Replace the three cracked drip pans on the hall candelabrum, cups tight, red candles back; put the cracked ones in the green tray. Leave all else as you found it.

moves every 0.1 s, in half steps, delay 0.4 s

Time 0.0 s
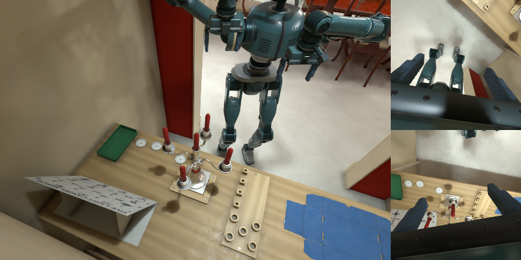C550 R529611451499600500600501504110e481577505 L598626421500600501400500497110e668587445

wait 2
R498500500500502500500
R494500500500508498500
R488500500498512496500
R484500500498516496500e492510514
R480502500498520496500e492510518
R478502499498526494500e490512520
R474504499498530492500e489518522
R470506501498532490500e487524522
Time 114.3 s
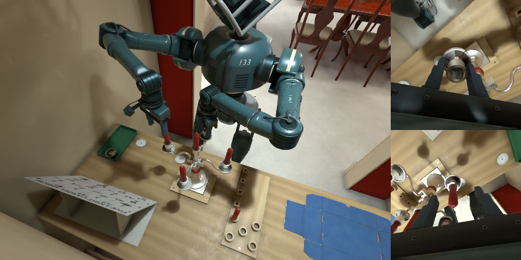C550 R467653380500600500427500568066e425594441 L515684400499600496509496401038e570621350

L500500500498616494500
L500500500498616496500e504486498
L500500500500618496500
L500500500498616494500
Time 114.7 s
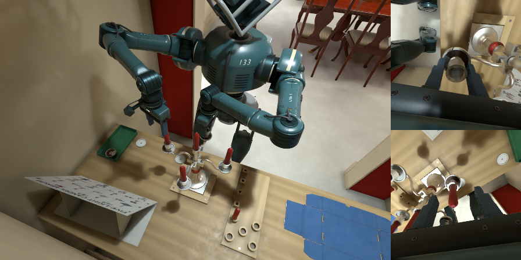C550 R467653380500600500427500568066e425594441 L515684400498600496432496427038e570620350

L500500500498614494500
L500500500498616496500
L500500500498616496500
L500500500498616494500
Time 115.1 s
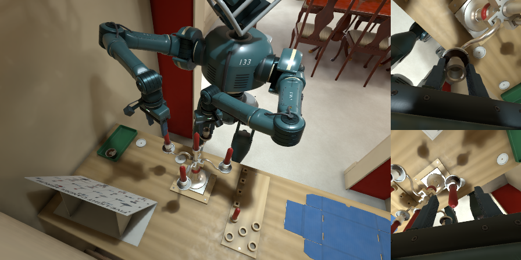C550 R467653380500600500427500568066e425594441 L515684400498600497400498502038e570617350

L500500500498616494500
L500500500498616496500
L500500500498616496500
L500500500498608496483
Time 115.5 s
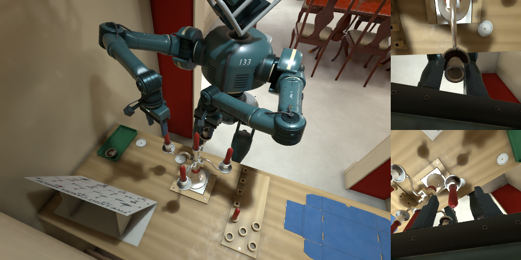C550 R467653380500600500427500568066e425594441 L515684400498600497434501575038e570616351

L500500500498568496500
L500498500500528498500
hold
hold
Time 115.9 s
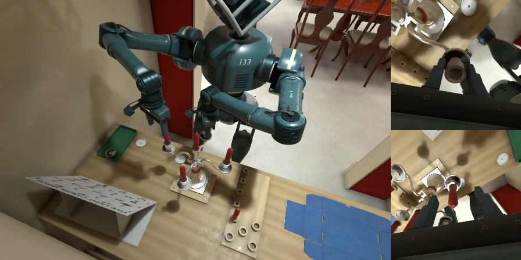C550 R467653380500600500427500568066e425594441 L515684400498600497512503599037e570615351

hold
hold
hold
hold
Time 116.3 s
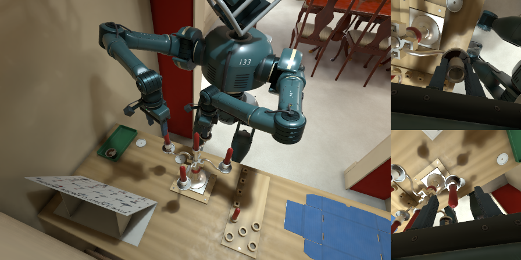C550 R467653380500600500427500568066e425594441 L515684400499600497533503594030e570615351

hold
L500498502500454502500
L500498502500406504500
L500498500500384504500
L500498500502384506500e502498500
L500498500502384506500
L500498500502384504500
L500498500502384504500
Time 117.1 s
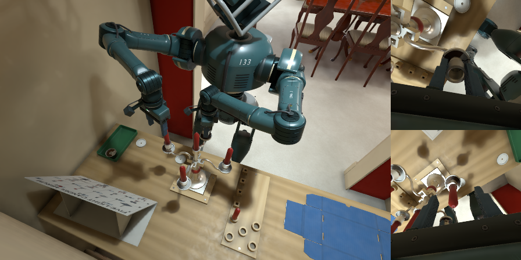C550 R467653380500600500427500568066e425594441 L515684400499600497491503600030e570616351

L500498500500384504500
L500498500500384506500
L500498500500384506500
L500498500502384506500e498500502
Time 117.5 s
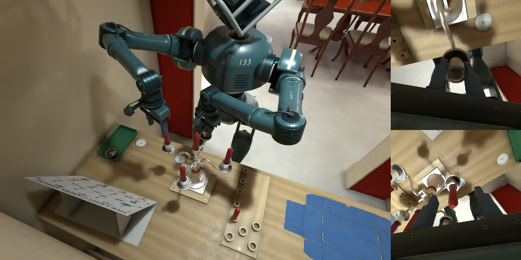C550 R467653380500600500427500568066e425594442 L515684400499600497420500560030e570617350

L500498500502382506500
L500498500500384506500
L500498500500384504500
L500498500500382504500
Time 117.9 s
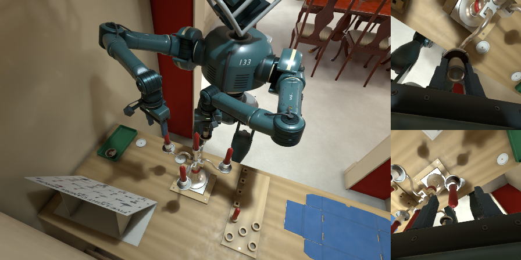C550 R467653380500600500427500568066e425594441 L515684400498600497402498481030e570618350

L500498500500382506500
L500498500500382506500e498502502
L500498500500384506500
L500498500500384504500
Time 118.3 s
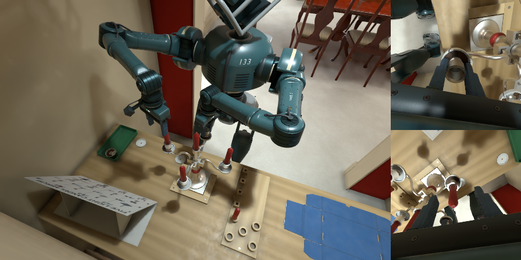C550 R467653380500600500427500568066e425594441 L515684400499600497449497414030e570620350

L500498500500384504500
L500498500500382504500
L500498500500384504500
L500500500500384504500e498502500
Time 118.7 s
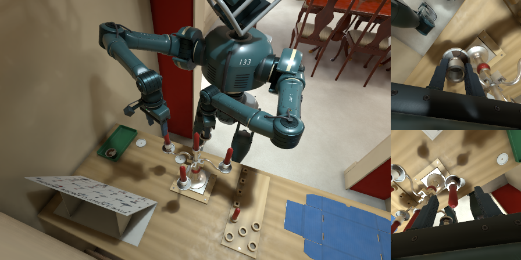C550 R467653380500600500427500568066e425594442 L515684400499600497530497405030e570621350

L500500500500384506500
L500500500502384506500
L500498500502390506510
L500500500502428502508
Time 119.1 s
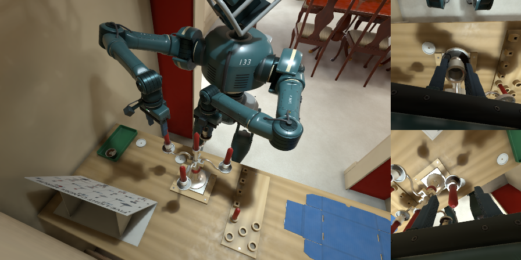C550 R467653380500600500427500568066e425595442 L515684400499600497591499459030e570623350

L500500500500478500500
L500500500500542498500
L500500500498592496500
L500500500498614496500
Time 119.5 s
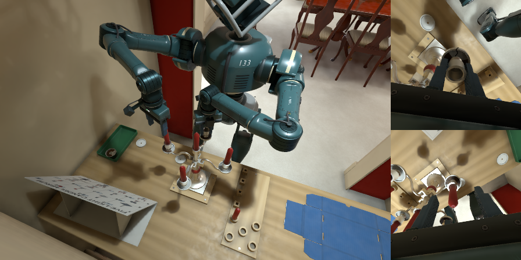C550 R467652380500600500427500568066e425595442 L515683400499600496593503536038e570625350

L500500500498616496500
L502500500498616496500
L500500500498618494500
L500500500498616494500
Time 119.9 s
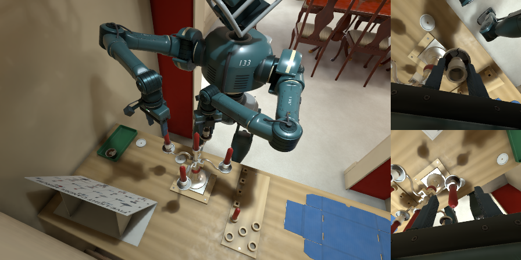C550 R467653380500600500427500568066e425595442 L515684400499600496600501499038e570624350

L500500500498616496500e500484500
L500500500498616496500
L500500500498614496500
L500500500498614494500
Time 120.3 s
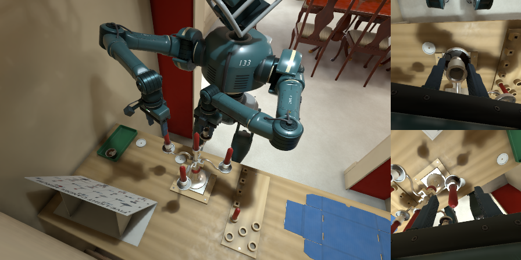C550 R467653380500600500427500568066e425595442 L515684400499600496566498425038e570622350

L500500500498616494500
L500500500498616496500
L500500500498616496500
L500500500498616496500
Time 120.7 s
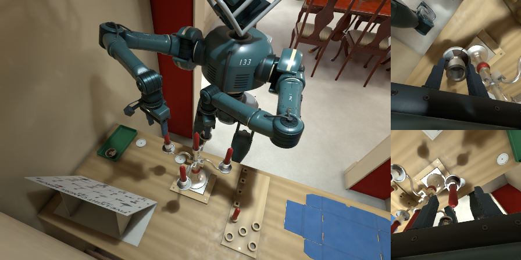C550 R467653380500600500427500568066e425594441 L515684400498600496489496401038e570620350

L500500500498618494500
L500500500498616494500
L500500500498616494500
L500500500498616496500
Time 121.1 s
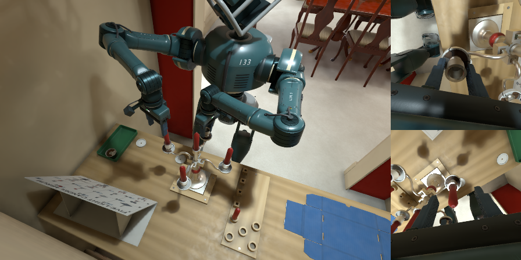C550 R467653380500600500427500568066e425594441 L515684400498600496419496442038e570618350

L500500500498616496500
L500500500498616494500
L500500500498616494500
L500500500498616494500
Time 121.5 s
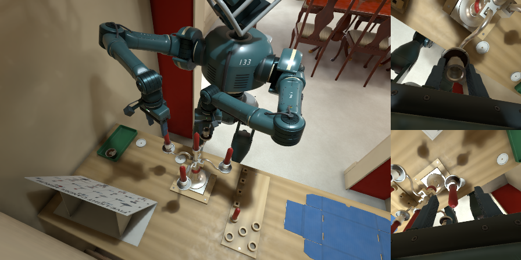C550 R467653380500600500427500568066e425594442 L515684400498600496403499522038e570617350

L500500500498616496500
L500500500498616496500
L500500500498608496483
L500500500498570496500
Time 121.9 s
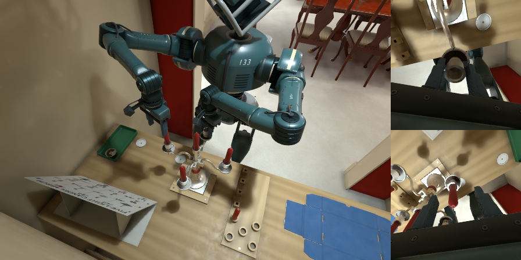C550 R467653380500600500427500568066e425594442 L515684400498600497451502587038e570616351

L500498500500528498500
hold
hold
hold
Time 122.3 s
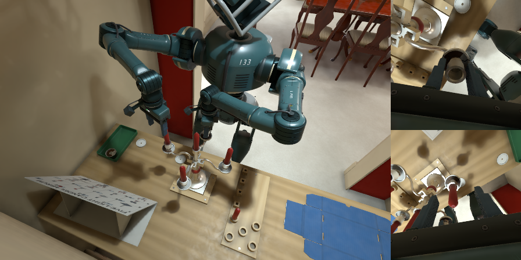C550 R467653380500600500427500568066e425594441 L515684400498600497527503596031e570615351

L500500500500452502500
L500500500500406504500e500494500
L500500500502386504500
L500498500502384504500
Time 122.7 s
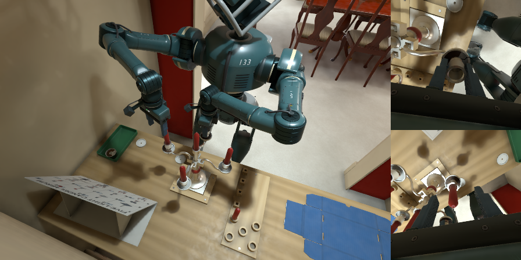C550 R467653380500600500427500568066e425594441 L515684400499600497533503594030e570615351

L500498502502382506500
L500498502502382506500
L500498502502384506500
L500498502502384504500
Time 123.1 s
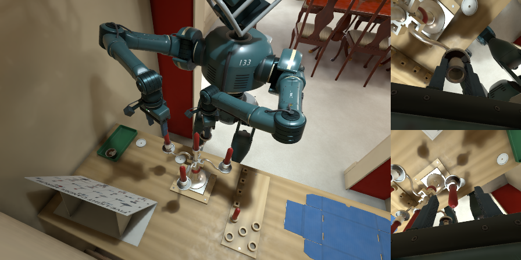C550 R467653380500600500427500568066e425595442 L515684400499600497471502596030e570615351

L502498502502384504500
L502498502502382504500
L500498502500382506500
L500498502500384506500e498500500
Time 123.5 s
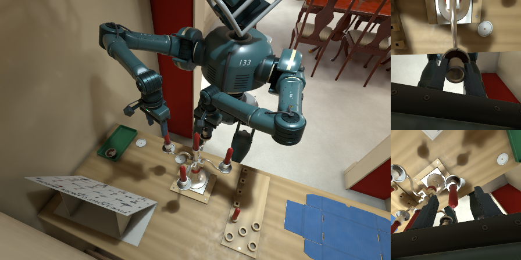C550 R467653380500600500427500568066e425595442 L515684400498600497409500542030e570617350

L500498500502386506500
L500498500502384506500
L500498500500384506500
L500498500500384504500e498500500
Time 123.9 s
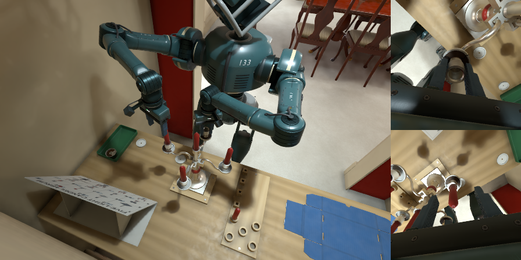C550 R467653380500600500427500568066e425594441 L515684400498600496409497460030e570618350

L500498500500384504500
L500498500500384504500
L500498500500384506500
L500498498500384506500
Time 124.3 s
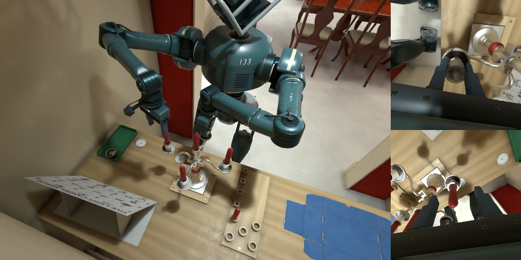C550 R467653380500600500427500568066e425594441 L515684400499600497469496405030e570620350

L500500498500382504500
L498500500500382504500e494502502
L498500500500382504500
L500500498500384504500
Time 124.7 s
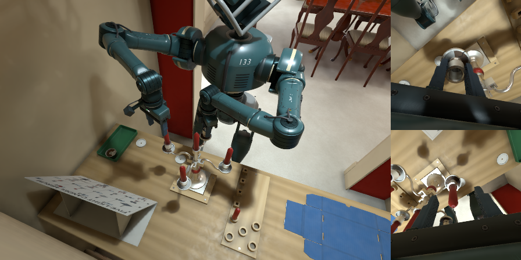C550 R467653380500600500427500568066e425594441 L515683400499600497549498413030e571622350

L500500498502384504500
L500500498500392506510
L500500500500430504508
L500500500500478502500
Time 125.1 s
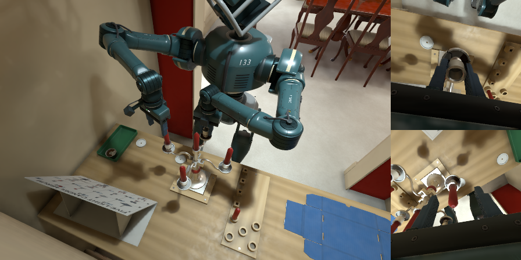C550 R466653380500600500427500568066e425594442 L515683400499600497598500480030e570623350

L500500500500542498500
L500500500498590496500
L500500500498614494500
L500500500498616494500
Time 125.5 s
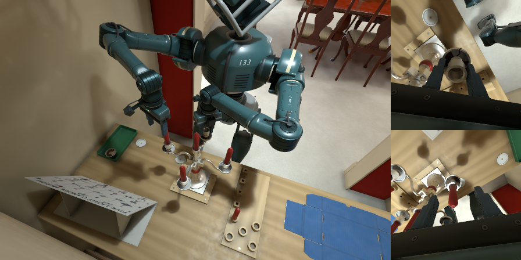C550 R467653380500600500427500568066e425594442 L515683400499600496592503540038e571625350

L500500500498614496500
L500500500498616496500
L500500500498618496500
L500500500498616494500
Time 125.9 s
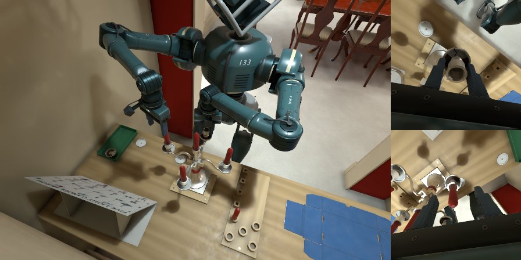C550 R467653380500600500427500568066e425594441 L515683400499600496598500478038e570623350

L500500500498616494500e496484502
L500500500498614496500
L500498500498616496500
L502500500498616494500
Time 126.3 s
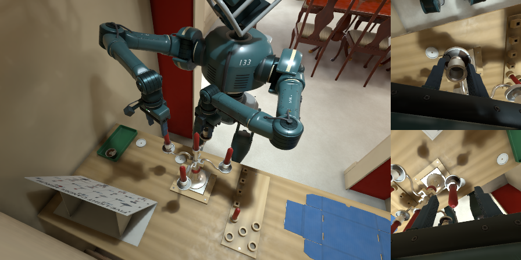C550 R467653380500600500427500568066e425594441 L515683400499600496549497413038e570621350

L500500500498616494500
L500500500498616496500
L500500500498618496500
L500500500498618494500
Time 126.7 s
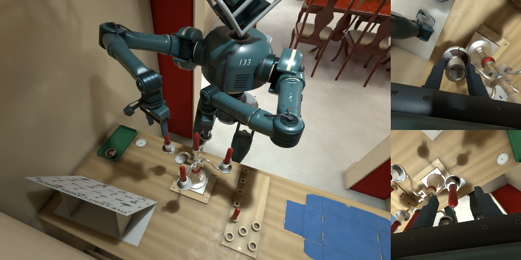C550 R467653380500600500427500568066e425594441 L515683400498600496469495405038e570619350

L500500500498616494500
L500500500498616494500
L500500500498616496500
L500500500498616496500
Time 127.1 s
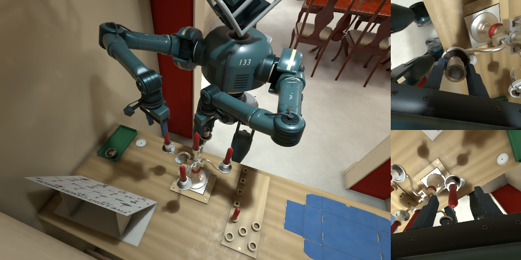C550 R467653380500600500427500568066e425594441 L515683400498600496408496460038e570618350

L500500500498614494500
L500500500498616494500
L500500502498616494500
L500500500498616494500
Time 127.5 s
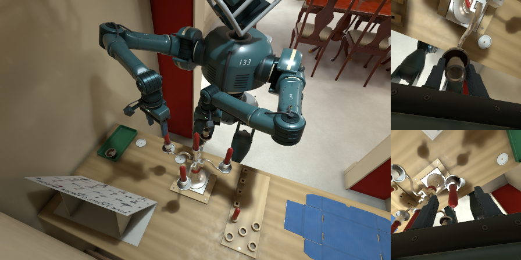C550 R467653380500600500427500568066e425594441 L515683400498600496409499541038e570617350

L500500500498616494500
L500500500498608496483
L500500500500570498500
L500500500500528498500
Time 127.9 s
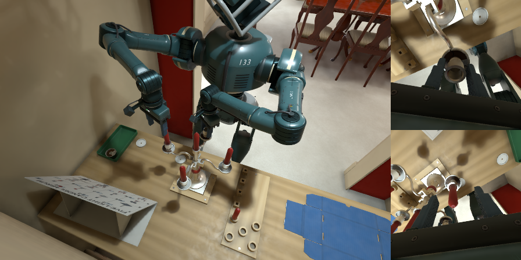C550 R467653380500600500427500568066e425594442 L515683400498600497470503595038e570616351

hold
hold
hold
hold
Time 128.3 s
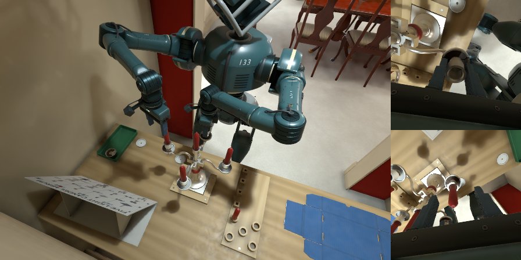C550 R467653380500600500427500568066e425594441 L515683400499600497531503595031e570615351

L500500500500454502500
L500500500502408504500e504496498
L500500500502384506500
L500500500502384506500
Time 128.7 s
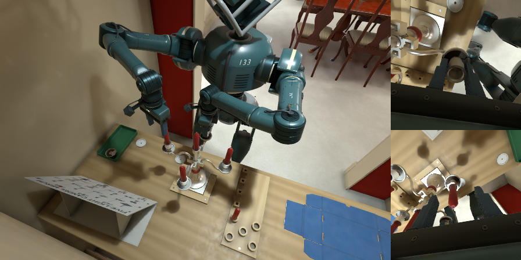C550 R467653380500600500427500568066e425594441 L515683400499600497532503595030e570615351

L500500500502384506500
L500498500502384504500
L500498500502382504500
L500500500502382506500
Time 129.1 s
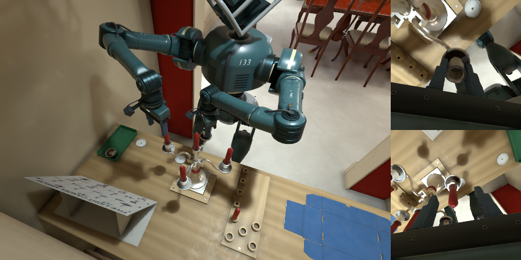C550 R467653380500600500427500568066e425594441 L515683400498600497460502591030e570615351

L500500500502384506500e504500498
L500500500502384506500
L500498500502384506500
L500500500502384506500
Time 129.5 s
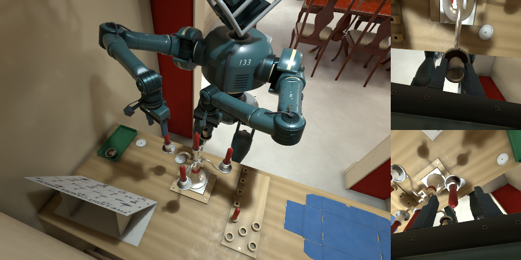C550 R467653380500600500427500568066e425594441 L515683400498600497405500531030e570617350

L500498500502386504500
L500498500500382504500
L500500500500382504500
L500500500500384506500e500500500
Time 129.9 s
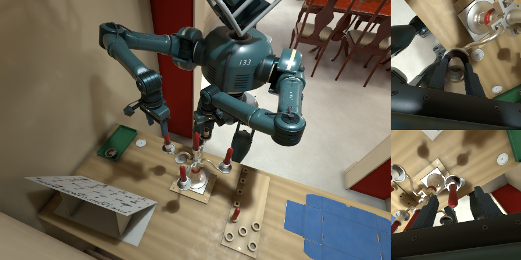C550 R467653380500600500427500568066e425594442 L515683400498600497413497451030e570618350

L500498500500384506500
L500498498500384504500
L500498498500384504500
L500500500500384506500
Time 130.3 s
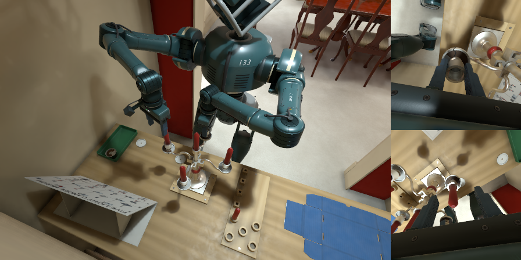C550 R467653380500600500427500568066e425595442 L515683400499600497479496402030e570620350

L498500500500384506500
L500498500502384504500
L500496500502384504500
L500496500502382506500
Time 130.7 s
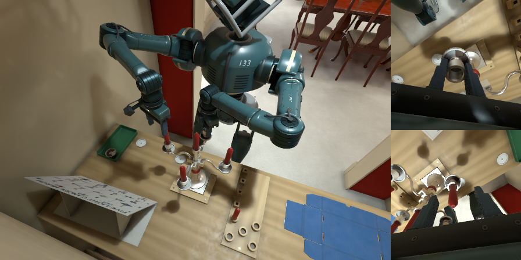C550 R467652380500600500427500568066e425595442 L515683400499600496558498419030e570621350

L500494500502384506500
L500494500502394504500e498498502
L500496500502432502500
L500498500500472500500
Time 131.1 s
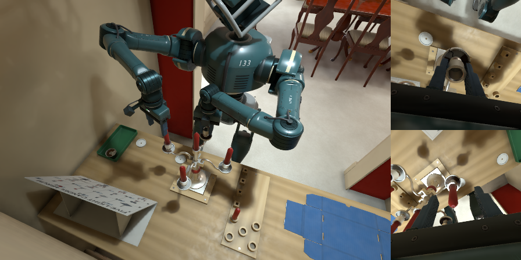C550 R467653380500600500427500568066e425595442 L515682400499600496600501490030e570623350

hold
L500500500500500500500
L500498500
L500486500
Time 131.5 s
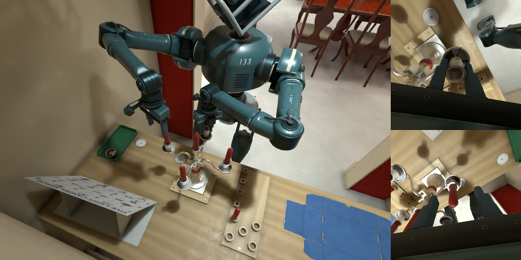C550 R467653380500600500427500568066e425594441 L515682400499600497591502541030e570623350

L504470498
L516456486
L533446471
L553440453502500498500
R504500502500500500504 L567440440504500498500
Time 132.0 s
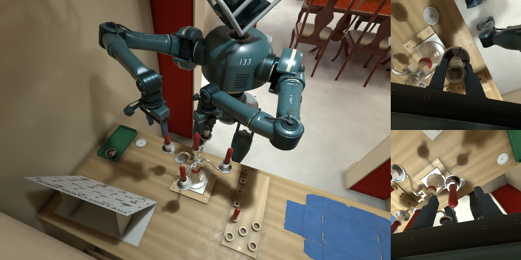C550 R467653380500600500427500568066e425594441 L515680400499600497591502541030e571621350

R518498510 L572440434
R541496521 L572442434502500498500
R571504534 L570446436502500498500
R593518546498500500500 L565452438502500498500
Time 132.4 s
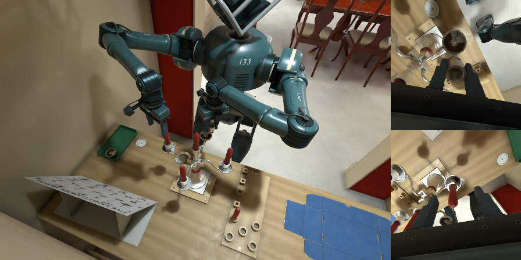C550 R467653380500600500427500568066e425594441 L523668393499600498591502541030e586615347

R605532549 L551466451502500498500
R605542551498500500500 L535478465
R603556548498500500500 L516490482
R597566542498500500500e556496431
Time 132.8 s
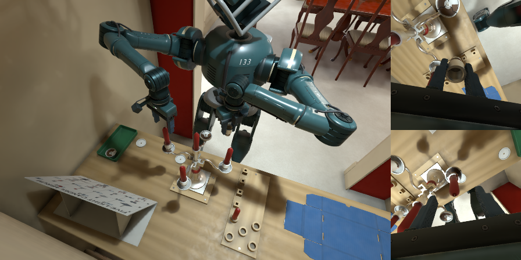C550 R477653385500600500427500568070e427592439 L538656379499600500591501541030e608612348

R589574534498500500500 L500500500
R581576526
R558566517 L500500500
R536550507
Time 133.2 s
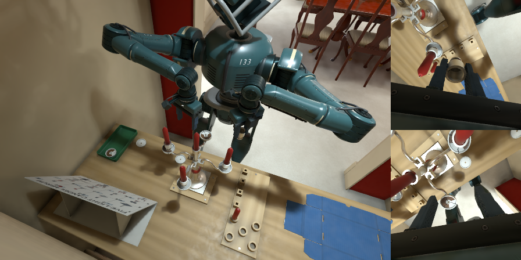C550 R499663395499600498427500568070e436591426 L545652373500600500591500541030e615612349

R514526502
R504508500
hold
hold
